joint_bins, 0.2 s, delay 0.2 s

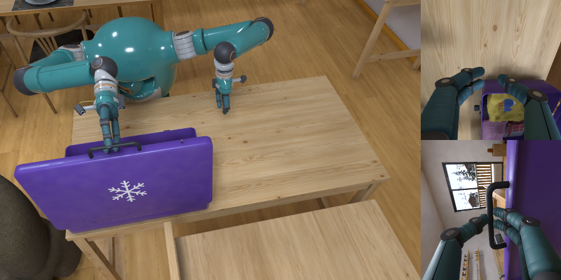R joints 143 50 -72 83 -138 76 68, 729 -56 453, 98 -1 -21, -21 0 -98, 4, tips 0 -11 145, 12 11 146, -12 10 146. L joints 145 101 -87 119 -68 98 49, 432 317 202, 10 0 -99, 99 0 10, 21, tips 0 20 145, 12 -18 147, -12 -18 147. Torso joints 326. Base. Camera 1256 78 1097, -60 14 -79, 21 98 1

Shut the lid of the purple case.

127 132 128 141 122 133 135 0 128 128 128 128 128 128 128 128 128 128 128 128 128 128 128 128 43 128 128 128 128 128 128 128 128 128 128 128 128 128
